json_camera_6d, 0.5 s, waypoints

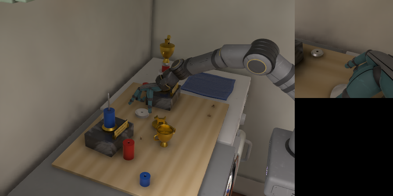R -30 33 1191, -34 94 7, -81 -33 49, 60, tips 13 -10 103, 13 87 104, 6 37 63. Base. Camera 702, 4 -86 -52
{"arm": {"position": [-0.030, 0.033, 1.191], "rotation": [-0.480, -0.109, -0.871, -0.809, -0.329, 0.487], "gripper": 0.060, "thumb": [0.013, -0.010, 0.103], "index": [0.013, 0.087, 0.104], "middle": [0.006, 0.037, 0.063]}, "base": [0.000, 0.000, 0.000]}

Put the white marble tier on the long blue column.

{"arm": {"position": [-0.018, 0.035, 1.211], "rotation": [-0.514, -0.086, -0.853, -0.790, -0.341, 0.510], "gripper": 0.059, "thumb": [0.013, -0.010, 0.104], "index": [0.013, 0.088, 0.104], "middle": [0.006, 0.037, 0.061]}, "base": [0.000, 0.000, 0.000]}
